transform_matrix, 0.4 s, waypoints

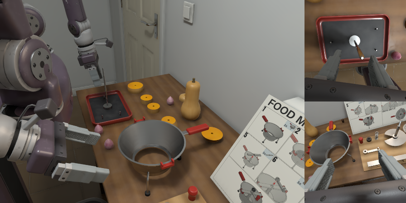R 166 -313 234, 84 -2 -55, -5 -100 -5, 94. L 267 213 148, 17 -7 -98, -26 -96 2, 58. Base. Camera 138 -673 574, 33 78 -52, 92 -39 0
right matrix: 0.546 -0.054 0.836 0.166 -0.068 -0.997 -0.020 -0.313 0.835 -0.045 -0.548 0.234; gripper: 0.094
left matrix: 0.949 -0.263 0.174 0.267 -0.254 -0.965 -0.071 0.213 0.187 0.023 -0.982 0.148; gripper: 0.058
base: 0.000 0.000 0.000

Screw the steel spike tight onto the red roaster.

right matrix: 0.545 -0.055 0.836 0.166 -0.068 -0.997 -0.021 -0.313 0.835 -0.045 -0.548 0.234
left matrix: 0.767 -0.463 0.445 0.266 -0.382 -0.886 -0.263 0.219 0.516 0.032 -0.856 0.088
